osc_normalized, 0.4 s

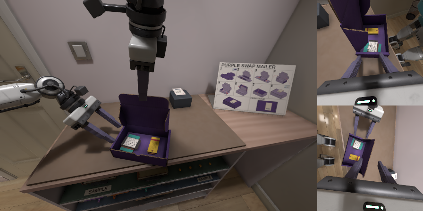R 465 59 279, 32 14 -94, 95 1 32, 61. L 451 198 79, 0 -60 -80, -100 -1 1, 70. Base. Camera 156 2 436, 81 2 -59, 3 -100 0

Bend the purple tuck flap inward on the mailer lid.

[-0.204, 0.005, -0.084, -0.087, -0.223, -0.041, 0.05, 0.000, 0.000, -0.007, 0.000, 0.000, 0.000, -0.09, 0.000, 0.000, 0.000]
